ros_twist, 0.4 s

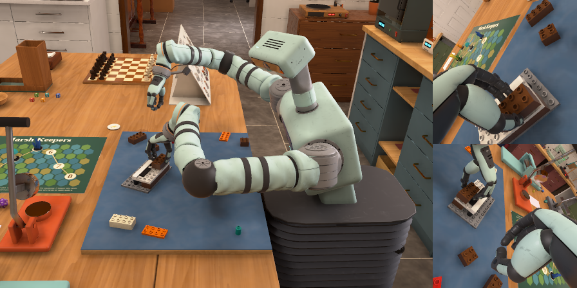R 592 -201 169, 0 0 -100, 50 87 0, 0, tips 15 31 91, 15 48 92, 5 36 62. L 568 -23 76, 1 0 -100, -93 37 0, 26, tips 13 -19 104, 21 -56 106, 5 -57 105. Base. Camera 442 1098 775, -4 -87 -50, -100 3 3

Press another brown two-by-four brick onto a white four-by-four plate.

right_twist: {linear: {x: 0.000, y: 0.000, z: 0.000}, angular: {x: 0.00, y: 0.00, z: 0.00}}
right_gripper: {position: 0.000}
right_thumb: {thumb_x: 0.000, thumb_y: 0.000, thumb_z: 0.000}
right_index: {index_x: 0.000, index_y: 0.000, index_z: 0.000}
right_middle: {middle_x: 0.000, middle_y: 0.000, middle_z: 0.000}
left_twist: {linear: {x: 0.002, y: -0.001, z: -0.007}, angular: {x: 0.00, y: 0.00, z: 0.00}}
left_gripper: {position: 0.011}
left_thumb: {thumb_x: 0.000, thumb_y: 0.000, thumb_z: 0.000}
left_index: {index_x: 0.000, index_y: 0.000, index_z: 0.000}
left_middle: {middle_x: 0.000, middle_y: 0.000, middle_z: 0.000}
cmd_vel: {linear: {x: 0.000, y: 0.000}, angular: {z: 0.000}}
